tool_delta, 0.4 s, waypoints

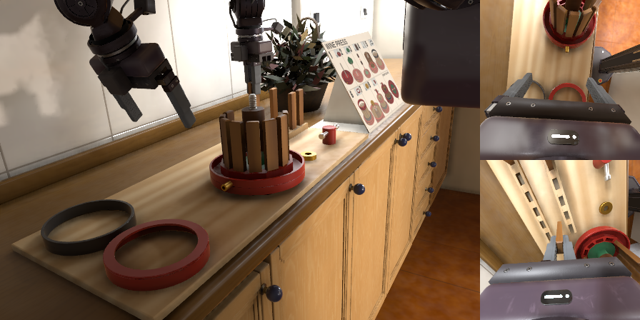R 22 184 1015, 0 100 1, 63 0 -77, 11. L -142 144 623, 25 89 38, 83 0 -55, 110. Base. Camera 360, -3 35 94, 100 7 0

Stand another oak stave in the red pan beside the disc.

R420562499500500520495 L500500500500500500500 B499500500
